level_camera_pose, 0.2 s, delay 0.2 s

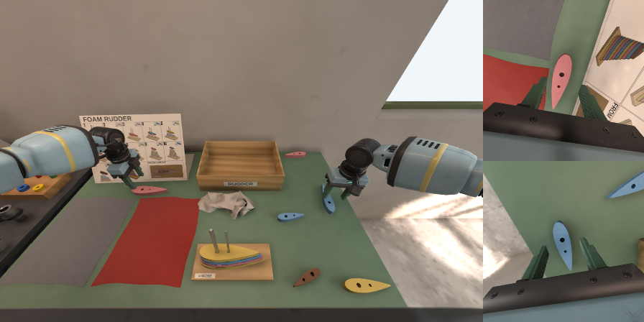R 350 509 355, -1 100 -1, -99 -1 11, 58. L -430 508 430, 1 100 1, -1 -1 100, 58. Base. Head 0 43. Camera 588, 0 68 73, 100 0 0
R588627339499600499401499511058 L392627357501600501499499600058 B500500500 E500500

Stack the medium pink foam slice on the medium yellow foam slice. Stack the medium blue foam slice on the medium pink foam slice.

R588629339499600499400499509058 L392628358501600501499499600058 E500499
